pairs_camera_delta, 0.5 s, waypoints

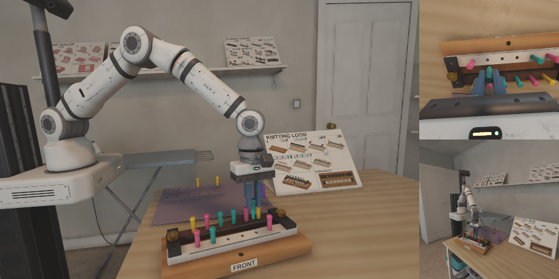R 121 176 528, 6 99 15, -97 10 -24, 14. Base. Camera 406, -6 -99 -15

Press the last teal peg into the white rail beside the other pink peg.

position x=+6 y=+21 z=-2 rotation rx=-0.2 ry=+0.1 rz=-0.3 grip=-14
